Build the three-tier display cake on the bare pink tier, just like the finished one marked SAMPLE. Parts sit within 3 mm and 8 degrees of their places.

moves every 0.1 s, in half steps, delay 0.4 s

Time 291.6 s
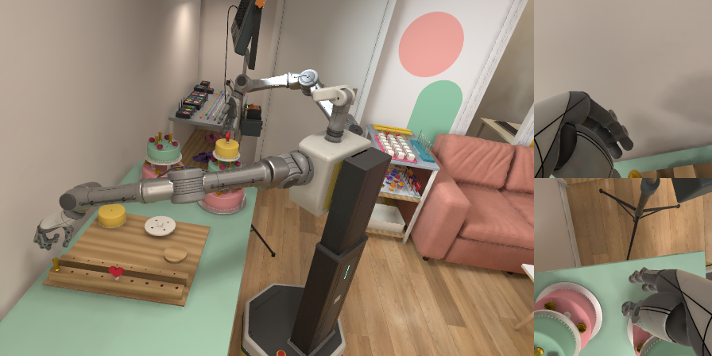C530 R456672681431541441531591527045t526588616i535645615m506655621r477646616e569611691 L350722475496600499594504534032t515473634i525425635m507426635r489457571e458645472

hold
hold
hold
L504496502
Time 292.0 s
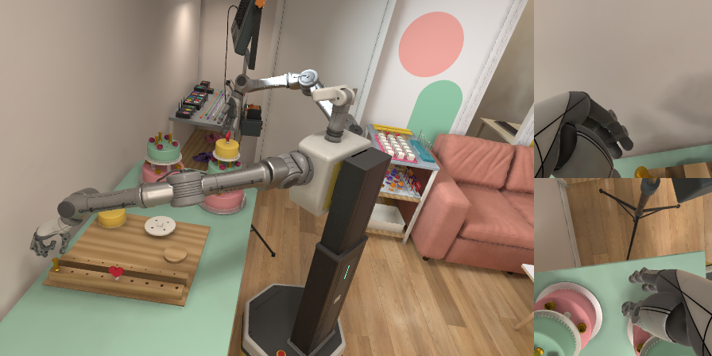C530 R456672682431541441531591527045t526588616i535645615m506655621r477646616e569611691 L350724473496600498594504535032t515473634i525425635m507426635r489457571e458646472

hold
L504496502
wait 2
L503514497
L503530497
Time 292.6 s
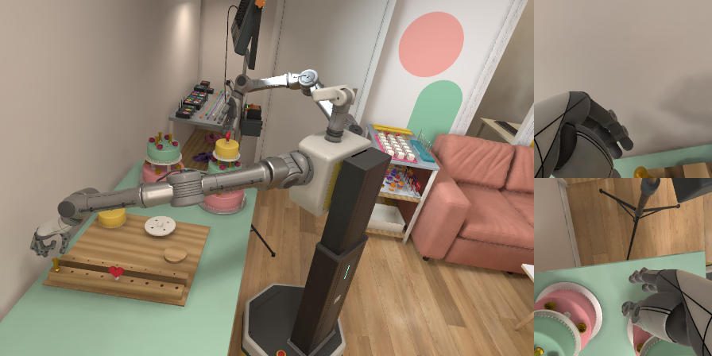C530 R456672681431541441531591527045t526588616i535645615m506655621r477646616e569611691 L350724473496600498594504535032t515473634i525425635m507426635r489457571e458646472

L503540497
L502538499
L503536500
L504530502
L506518501
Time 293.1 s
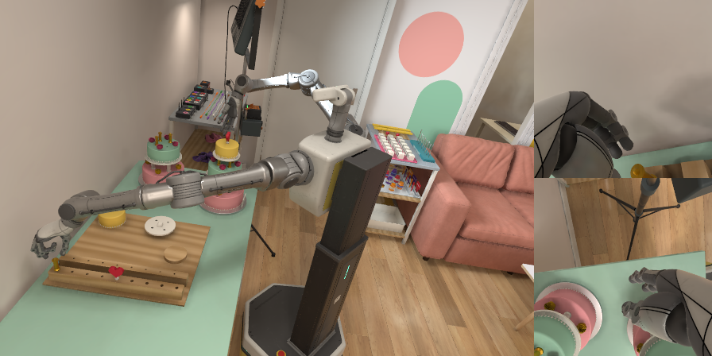C530 R456672681431541441531591527045t526588616i535645615m506655621r477646616e569611691 L350728473496600498594504535032t515473634i525425635m507426635r489457571e457650473

hold
hold
L503496500t500498500i500501500m500502500
Lt501495500i500504500m500505500
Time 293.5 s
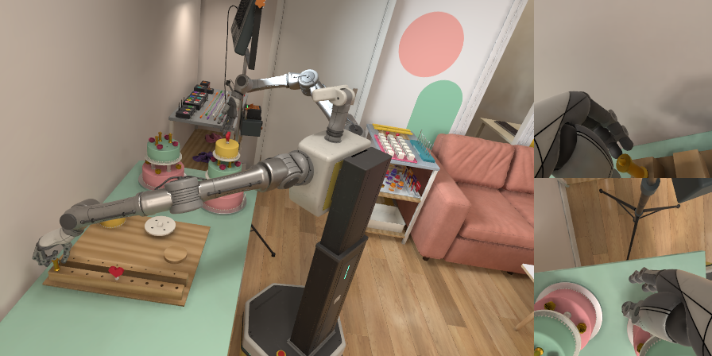C530 R456672681431541441531591527045t526588616i535645615m506655621r477646616e569611691 L350736473496600498594504535032t515473634i525425635m507426635r489457571e456654474

Lt501495500
Lt501495500i500504500m500505500
Lt501496500i500504500m500505500
Lt501496500i500504500m500505500
